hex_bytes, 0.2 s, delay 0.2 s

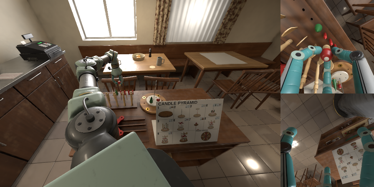R 429 279 -45, 0 100 0, -56 0 83, 142, tips 0 -82 147, 71 41 147, -71 41 147. L -192 490 712, 6 100 3, 10 -3 99, 26, tips 0 19 147, 19 -12 147, -19 -11 146. Base. Head 56 41. Camera 671, 0 66 75, 100 0 0

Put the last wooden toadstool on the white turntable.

8008008008008008000008008008008008008008008008006528238428188019ACEAC800800800800800800800800800800800800800800
